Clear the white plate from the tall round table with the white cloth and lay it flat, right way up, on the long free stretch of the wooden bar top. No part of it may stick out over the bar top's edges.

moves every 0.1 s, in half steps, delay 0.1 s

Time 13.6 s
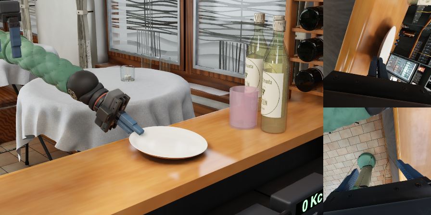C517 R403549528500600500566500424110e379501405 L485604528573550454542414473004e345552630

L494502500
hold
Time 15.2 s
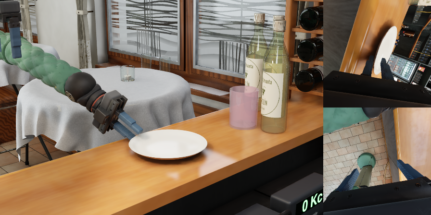C517 R403549528500600500566500424110e380501405 L482605530574550454542413473022e344552632

L454478525
L449468528e487480534
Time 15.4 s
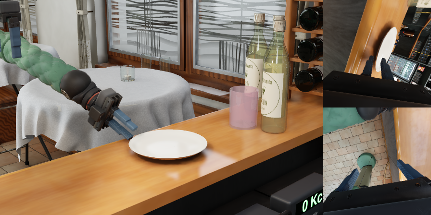C517 R403549528500600500565500424110e379501405 L479604532574550455542413473022e342552637

L449456528
L453450523
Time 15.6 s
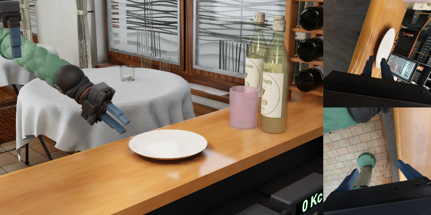C517 R403549528500600500566500424110e380501405 L473600536574550455542413473022e340550643

L458450520
L467450517
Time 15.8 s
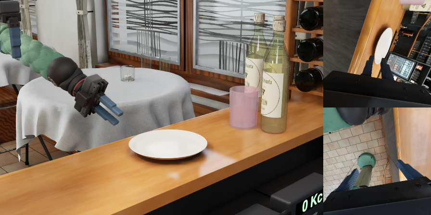C517 R402549528500600500566500424110e380502405 L469594538574550455542413473022e337547648

L475458513
L480468508
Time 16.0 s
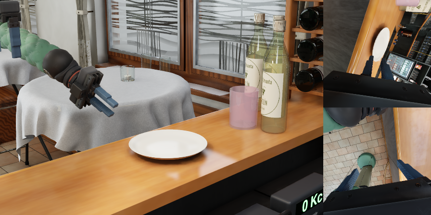C517 R402549528500600500566500424110e380502404 L466589540574550455542413473022e335543652

L488482505
hold
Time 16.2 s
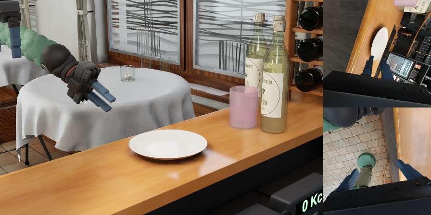C517 R403549528500600500566500424110e380502404 L465586541574550455542413473022e334541654

hold
hold
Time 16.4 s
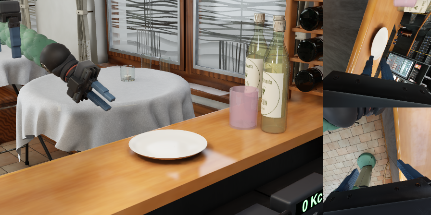C517 R403549528500600500566500424110e380502405 L465587541574550454542413473022e334541654

hold
hold
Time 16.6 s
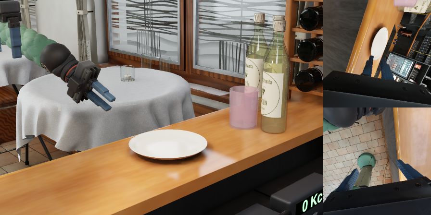C517 R403549528500600500566500424110e380502405 L465587541574550454542413473022e334541654

L492496499
L490496497
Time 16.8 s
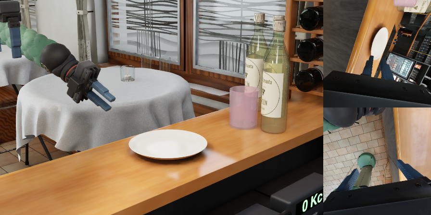C517 R403549528500600500566500424110e380501405 L465587541574550454542413473022e334541654

L492496498
hold
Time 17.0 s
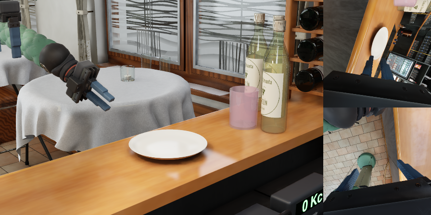C517 R403549528500600500566500424110e380502405 L464586541574550454542413473022e333541654

hold
L496496501500500500540
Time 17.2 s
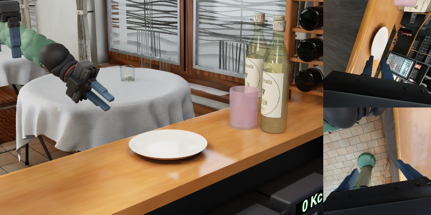C517 R403549528500600500566500424110e380502405 L464586541574550454542413473022e334541654

L496496501500500500540
L496498501500500500540
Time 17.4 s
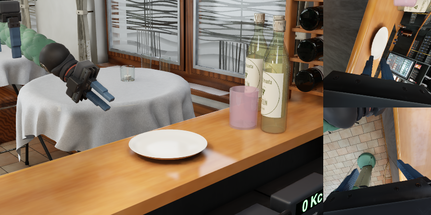C517 R403549528500600500566500424110e380502405 L464586541574550454542413473029e334541654

L496498501500500500540
L494496498500500500540
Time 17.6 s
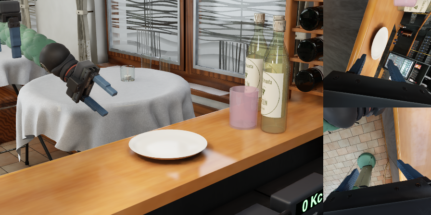C517 R403549528500600500566500424110e380502405 L464586541573550454542414473071e333541654

L494496498500500500530
hold
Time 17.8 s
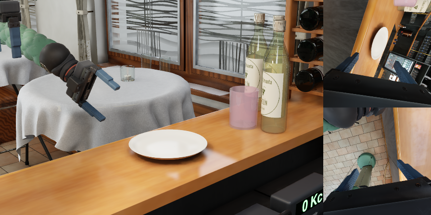C517 R403549528500600500566500424110e380502405 L464586541573550454542414473109e334541654

hold
hold
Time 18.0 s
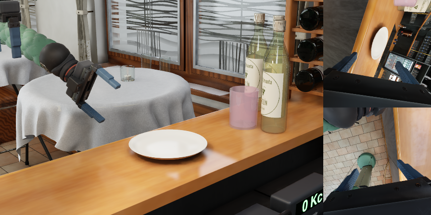C517 R403549528500600500566500424110e380502405 L464586541573550454542414473110e334541654

hold
hold
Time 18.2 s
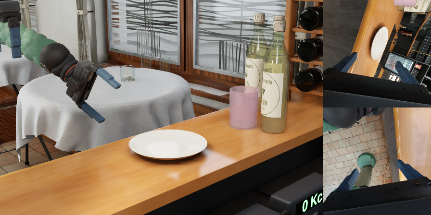C517 R403549528500600500566500424110e380502405 L464586541573550454542414473110e334541654

hold
hold
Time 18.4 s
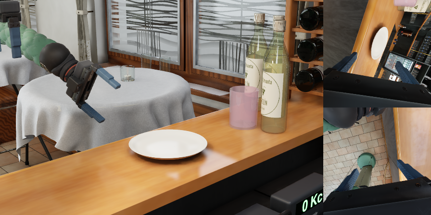C517 R403549528500600500566500424110e380502405 L464586541573550454542414473110e334541654

hold
hold
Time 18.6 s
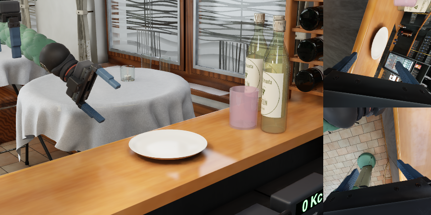C517 R403549528500600500566500424110e380502405 L464586541573550454542414473110e334541654

hold
hold
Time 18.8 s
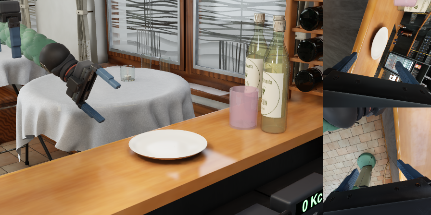C517 R403549528500600500566500424110e380502405 L464586541573550454542414473110e334541654

hold
hold
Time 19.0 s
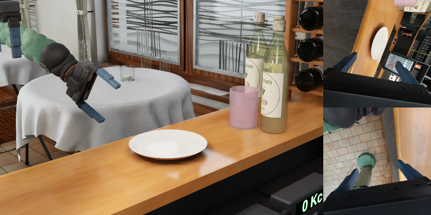C517 R403549528500600500566500424110e380502405 L464586541573550454542414473110e334541654

hold
hold
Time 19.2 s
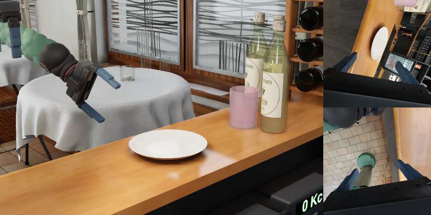C517 R403549528500600500566500424110e380502405 L464586541573550454542414473110e334541654

hold
hold
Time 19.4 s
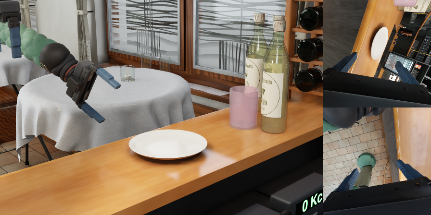C517 R403549528500600500566500424110e380502405 L464586541573550454542414473110e334541654

done
